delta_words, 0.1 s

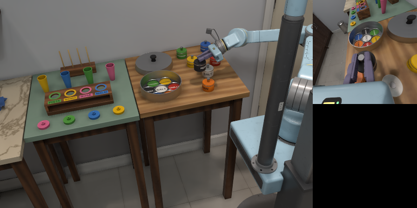R 139 800 1301, -92 34 -20, -18 9 98, 14. Base. Camera 1798, -5 63 77, 100 8 0

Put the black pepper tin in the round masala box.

R right 0 close 14 B500561500
